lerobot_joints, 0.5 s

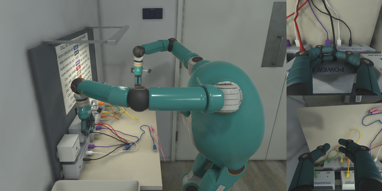R joints 95 94 -72 120 103 -86 -43, 400 -326 193, 4 0 -100, -1 100 0, 21, tips 0 -19 145, 12 19 147, -12 19 147. L joints 102 32 -76 45 95 -94 -59, 615 127 134, -7 1 -100, 5 100 1, 4, tips 0 12 130, 12 -10 132, -12 -9 131. Torso joints 460. Base. Camera 339 1010 682, 2 -93 -38, -100 -2 -1
{"right_j1.pos": 95.1, "right_j2.pos": 94.1, "right_j3.pos": -72.0, "right_j4.pos": 119.7, "right_j5.pos": 103.0, "right_j6.pos": -86.1, "right_j7.pos": -43.1, "right_grip.pos": 16, "right_thumb_x.pos": 0.0, "right_thumb_y.pos": -19.3, "right_thumb_z.pos": 145.0, "right_index_x.pos": 11.5, "right_index_y.pos": 18.7, "right_index_z.pos": 146.9, "right_middle_x.pos": -11.5, "right_middle_y.pos": 18.6, "right_middle_z.pos": 146.8, "left_j1.pos": 102.3, "left_j2.pos": 32.3, "left_j3.pos": -75.9, "left_j4.pos": 44.9, "left_j5.pos": 95.4, "left_j6.pos": -93.7, "left_j7.pos": -58.6, "left_grip.pos": 3, "left_thumb_x.pos": 0.0, "left_thumb_y.pos": 11.6, "left_thumb_z.pos": 129.5, "left_index_x.pos": 11.5, "left_index_y.pos": -9.9, "left_index_z.pos": 131.6, "left_middle_x.pos": -11.5, "left_middle_y.pos": -9.1, "left_middle_z.pos": 130.5, "t1.pos": 460.5, "forward.pos": 0.0, "left.pos": 0.0, "turn_left.pos": 0.0}

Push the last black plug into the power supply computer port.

{"right_j1.pos": 95.1, "right_j2.pos": 93.9, "right_j3.pos": -72.0, "right_j4.pos": 119.4, "right_j5.pos": 103.0, "right_j6.pos": -86.1, "right_j7.pos": -43.2, "right_grip.pos": 16, "right_thumb_x.pos": 0.0, "right_thumb_y.pos": -19.2, "right_thumb_z.pos": 145.0, "right_index_x.pos": 11.5, "right_index_y.pos": 18.8, "right_index_z.pos": 146.8, "right_middle_x.pos": -11.5, "right_middle_y.pos": 18.2, "right_middle_z.pos": 146.7, "left_j1.pos": 102.6, "left_j2.pos": 32.8, "left_j3.pos": -76.6, "left_j4.pos": 45.8, "left_j5.pos": 95.8, "left_j6.pos": -92.9, "left_j7.pos": -58.0, "left_grip.pos": 0, "left_thumb_x.pos": 0.0, "left_thumb_y.pos": -8.0, "left_thumb_z.pos": 114.1, "left_index_x.pos": 11.5, "left_index_y.pos": 8.9, "left_index_z.pos": 118.6, "left_middle_x.pos": -11.5, "left_middle_y.pos": 7.8, "left_middle_z.pos": 119.6, "t1.pos": 460.3, "forward.pos": 0.0, "left.pos": 0.0, "turn_left.pos": 0.0}
